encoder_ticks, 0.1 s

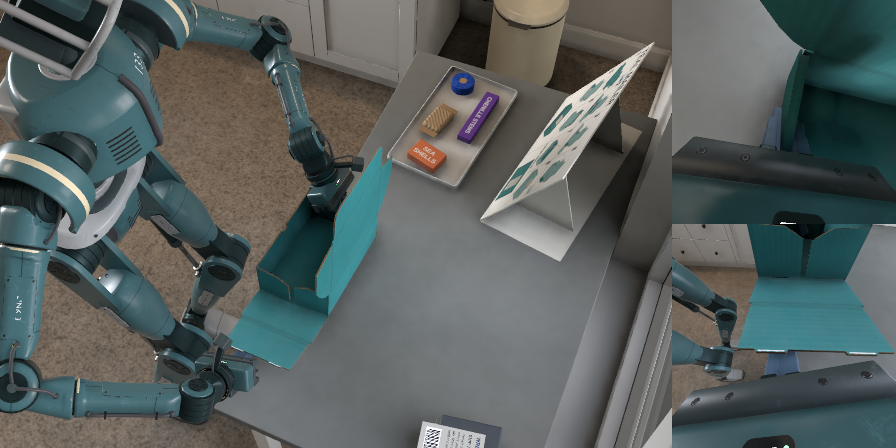R joints 14 62 -40 94 119 -54 76, 388 -235 822, 11 81 -58, 98 2 21, 0. L joints 38 39 -66 105 29 -63 58, 485 120 806, 49 -20 -85, -13 -98 15, 9. Torso joints 427. Base. Camera 842 -841 2322, -21 52 -83, 95 30 -5
2207,2755,1588,3122,3402,1433,2908,0,2481,2487,1294,3238,2382,1336,2711,9,427,0,0,2048

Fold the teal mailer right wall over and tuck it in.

2226,2791,1575,3218,3294,1477,2902,40,2491,2467,1281,3235,2350,1288,2719,0,427,0,0,2048
